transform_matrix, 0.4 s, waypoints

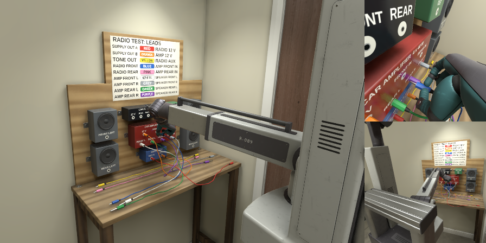R 804 113 1047, 40 11 -91, 27 -96 0, 0, tips 18 38 104, 20 57 103, 7 32 69, -7 28 62, -17 31 55. Base. Camera -273 644 1419, 83 -50 -24, -51 -86 2
matrix: 0.874 0.271 0.404 0.804 0.247 -0.963 0.111 0.113 0.419 0.003 -0.908 1.047; gripper: 0.000; thumb: 0.018 0.038 0.104; index: 0.020 0.057 0.103; middle: 0.007 0.032 0.069; ring: -0.007 0.028 0.062; little: -0.017 0.031 0.055
base: 0.000 0.000 0.000

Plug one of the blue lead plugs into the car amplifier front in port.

matrix: 0.878 0.254 0.406 0.808 0.232 -0.967 0.103 0.114 0.419 0.004 -0.908 1.047; thumb: 0.020 0.052 0.093; index: 0.022 0.045 0.095; middle: 0.007 0.033 0.069; ring: -0.008 0.028 0.062; little: -0.017 0.031 0.057
